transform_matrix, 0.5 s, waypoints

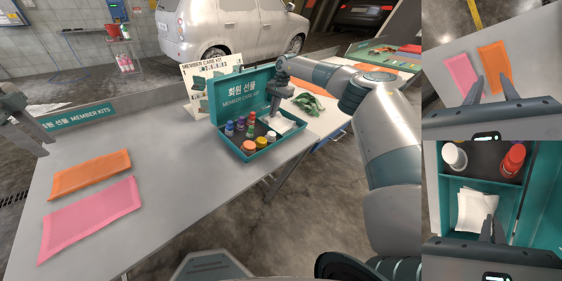R 750 -432 895, -8 -4 -100, 90 43 -9, 5. L 478 447 1041, 0 0 -100, 96 26 0, 46. Base. Head -7 45. Camera 136 -9 1350, 70 -9 -71, -12 -99 0
right matrix: -0.435 0.897 -0.077 0.750 0.900 0.433 -0.038 -0.432 -0.001 -0.086 -0.996 0.895; gripper: 0.005
left matrix: -0.265 0.964 0.004 0.478 0.964 0.265 0.002 0.447 0.001 0.005 -1.000 1.041; gripper: 0.046
base: 0.000 0.000 0.000
head: -0.120 0.781

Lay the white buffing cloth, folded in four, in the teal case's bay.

right matrix: -0.434 0.898 -0.074 0.767 0.901 0.432 -0.041 -0.424 -0.005 -0.084 -0.996 0.881; gripper: 0.006
left matrix: -0.265 0.964 0.005 0.479 0.964 0.265 0.004 0.446 0.003 0.006 -1.000 1.041
